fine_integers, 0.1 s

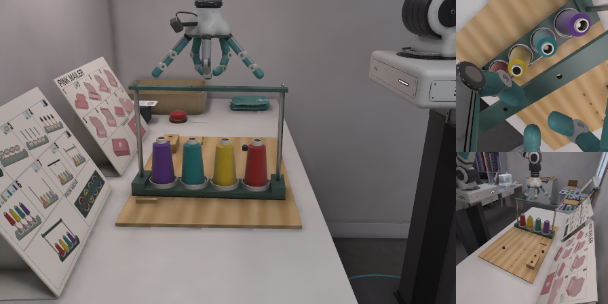R 595 95 293, 0 0 -100, -6 -100 0, 34, tips 0 -25 133, 113 -37 129, 14 20 132, -15 20 133, -113 -37 129. Base. Camera 562 1058 471, -1 -94 -35, -100 1 1
59498,9517,29322,-31370,872,-25,3362,0,-2500,13283,11256,-3676,12941,1411,1998,13211,-1455,2029,13277,-11291,-3681,12909,0,0,0

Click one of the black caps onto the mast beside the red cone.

59508,9520,29312,-31370,872,-23,4493,0,-3450,13933,11170,-3683,13007,2011,2748,13961,-2055,2779,13927,-11310,-3705,12894,-10,6,0
